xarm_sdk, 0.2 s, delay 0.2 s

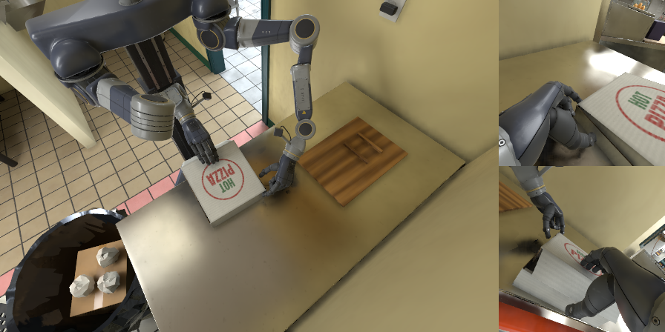R 326 -18 980, 39 -3 -92, 92 -7 39, 80, tips 15 -1 124, 21 95 125, 4 95 126, -13 95 122, -28 96 107. L 530 69 938, -36 -61 -71, -87 50 1, 40, tips 15 -9 124, 15 -85 125, 6 -44 74, -10 -40 66, -22 -39 59. Base. Camera 805 -145 1666, -44 26 -86, 59 80 -6
right.set_servo_cartesian([326.1, -17.8, 979.7, 157.0, 0.2, 85.3])
right.set_gripper_position(713)
right.move_thumb(14.7, -0.8, 124.2)
right.move_index(20.6, 94.5, 125.3)
right.move_middle(3.8, 94.8, 125.6)
right.move_ring(-12.7, 94.6, 121.7)
right.move_little(-27.6, 95.6, 106.8)
left.set_servo_cartesian([529.5, 69.5, 937.6, 179.5, -44.7, -119.7])
left.set_gripper_position(355)
left.move_thumb(15.4, -9.1, 124.3)
left.move_index(15.3, -84.8, 125.2)
left.move_middle(6.1, -43.6, 74.0)
left.move_ring(-9.9, -40.0, 66.0)
left.move_little(-21.7, -39.3, 59.2)
base.move(0.0, 0.0, 0.0)

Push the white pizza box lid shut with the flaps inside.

right.set_servo_cartesian([356.2, -20.8, 978.6, 155.5, 0.2, 85.3])
right.set_gripper_position(712)
right.move_thumb(14.8, -0.9, 124.2)
right.move_index(20.5, 94.4, 125.3)
right.move_middle(3.8, 94.7, 125.7)
right.move_ring(-12.7, 94.8, 121.7)
right.move_little(-27.6, 95.8, 106.8)
left.set_servo_cartesian([528.8, 69.2, 937.9, 179.5, -44.7, -119.8])
left.set_gripper_position(348)
left.move_thumb(15.4, -8.6, 124.2)
left.move_index(15.3, -82.8, 126.2)
left.move_middle(6.2, -43.8, 73.8)
left.move_ring(-9.9, -40.1, 66.1)
left.move_little(-21.5, -39.3, 59.2)
